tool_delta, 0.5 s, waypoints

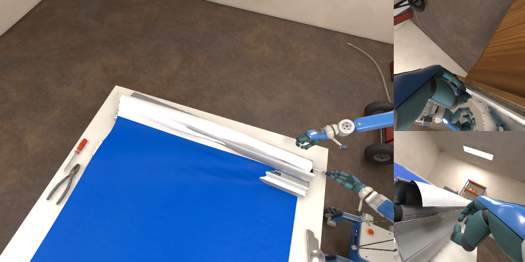R 535 1093 586, -54 81 -24, -84 -54 7, 2, tips 18 34 106, 18 60 108, 7 43 74. L 690 1141 463, -89 7 44, -42 -44 -79, 6, tips 15 -36 124, 24 -59 125, 6 -56 125. Base. Camera 1161, 3 85 52, 100 -4 0

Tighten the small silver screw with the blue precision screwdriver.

R498500500500500500500t500499500i500500500m500500500 L500499502501502527494t502491497i499508497m500501500 B500500500
